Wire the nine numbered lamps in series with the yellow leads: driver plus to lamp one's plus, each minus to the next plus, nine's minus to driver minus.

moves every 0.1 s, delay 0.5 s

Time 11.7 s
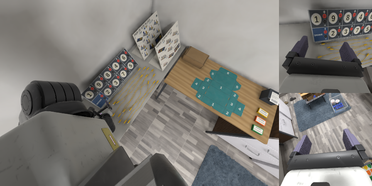C572 R524666161550553432420500441094e450621132 L435666281450553568580500559094e385621219 E554572

B507503445
B508504441
B508505437
B508506432
B509506429
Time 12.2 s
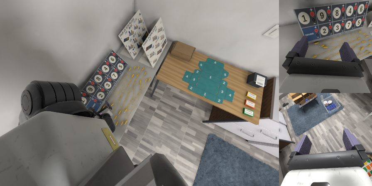C572 R524666161550553432420500441094e449621132 L435666281450553568580500559094e385621219 E554572

B510507426
B510509423
B510511420
B510512418
B511512415
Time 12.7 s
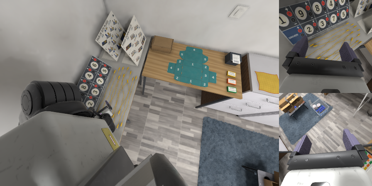C572 R524666161550553432420500441094e450621132 L435666281450553568580500560094e386621219 E554572

B510513414
B509515412
B508516412
B508517410
B507518410
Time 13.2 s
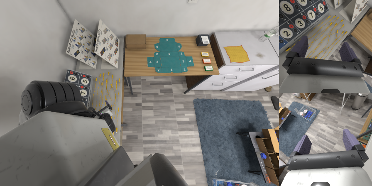C572 R524666161550553432420500441094e452621130 L435666281450553568580500560094e385621215 E554572

B506518410
B504519410
B503519410
B502518412
B500517413
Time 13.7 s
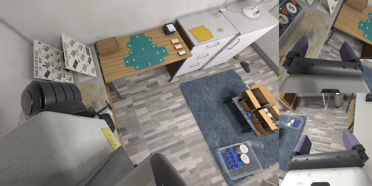C572 R524666161550553432420500441094e453621130 L435666281450553568580500560094e386621215 E554572

B499517414
B499516416
B498515418
B497514421
B496514424
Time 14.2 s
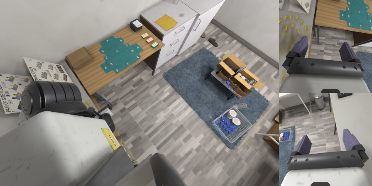C572 R524666161550553432420500441094e453621130 L435666281450553568580500560094e386621216 E554572

B495512427
B495511430
B496510434
B496509437
B495507441
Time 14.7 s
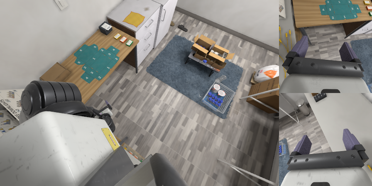C572 R524666161550553432420500441094e450621132 L435666281450553568580500560094e385621219 E554572

B496506446
B496505451
B496504456
B497504460
B498504465
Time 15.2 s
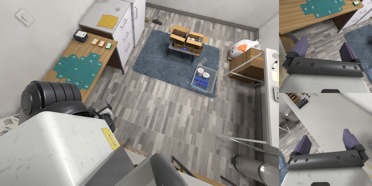C572 R524666161550553432420500441094e450621132 L435666281450553568580500560094e385621219 E554572

B498503470
B498501476
B498501481
B499501487
B499501492
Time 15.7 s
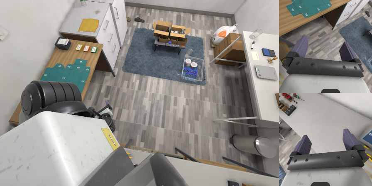C572 R524666161550553432420500441094e451621131 L435666281450553568580500560094e386621218 E554572

hold
B500500496
B500500493
B499501487
B499501481
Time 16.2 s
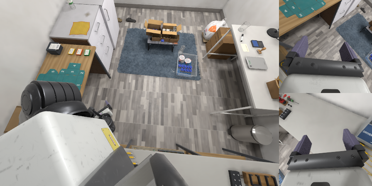C572 R524666161550553432420500441094e450621132 L435666281450553568580500559094e385621219 E554572

B498501476
B498502471
B498502466
B497502461
B496503456
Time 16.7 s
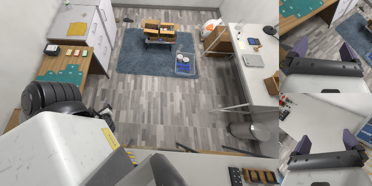C572 R524666161550553432419500441094e450621132 L435666281450553568580500559094e385621218 E554572

B495503451
B495503447
B494504443
B493504440
B492503435
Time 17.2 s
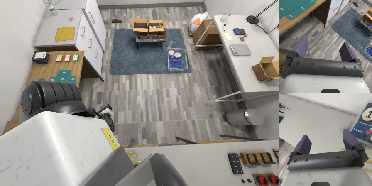C572 R524666161550553432420500441094e451621131 L435666281450553568580500560094e386621217 E554572

B491503432
B490504428
B489504425
B488503423
B486502420
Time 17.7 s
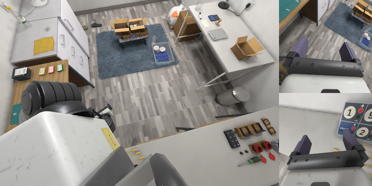C572 R524666161550553432420500441094e452621131 L435666281450553568580500560094e386621217 E554572

B485502417
B484501415
B484500414
B483499412
B483498411
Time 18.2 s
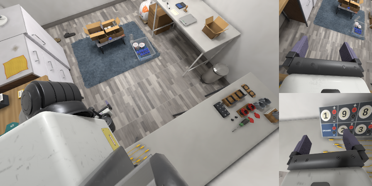C572 R524666161550553432420500441094e453621132 L435666281450553568580500560094e386621217 E554572

B482497410
B482496410
B482494410
B483493410
B483492410
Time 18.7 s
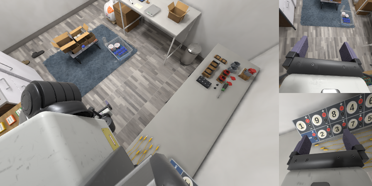C572 R524666161550553432420500441094e450621132 L435666281450553568580500560094e385621219 E554572

B484491411
B485490412
B486490413
B488489415
B489489417
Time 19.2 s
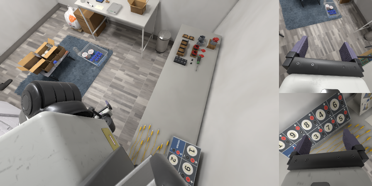C572 R524666161550553432420500441094e453621132 L435666281450553568580500560094e386621217 E554572

B490489419
B491489422
B492489425
B493490428
B495490431
